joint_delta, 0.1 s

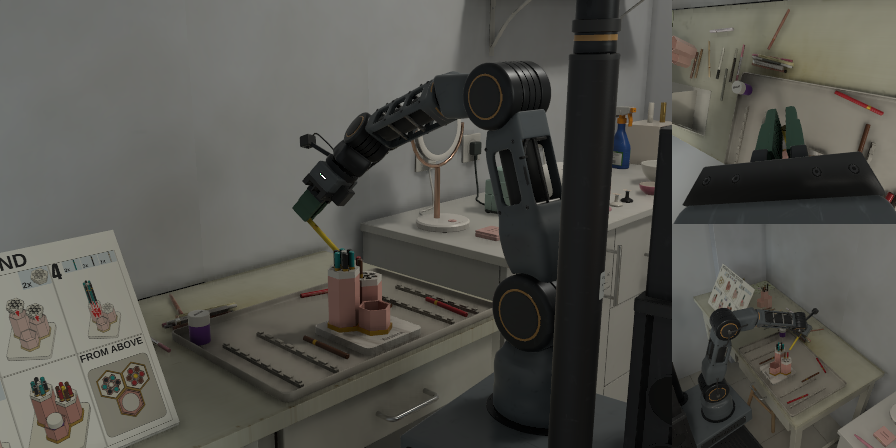R joints 13 9 103 42 44 -49, 567 -25 216, 56 35 -75, 27 -93 -24, 9. Torso joints 333. Base. Camera -386 956 537, 65 -72 -25, -75 -66 -2

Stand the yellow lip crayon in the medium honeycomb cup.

R545452547623535340498 B500500500
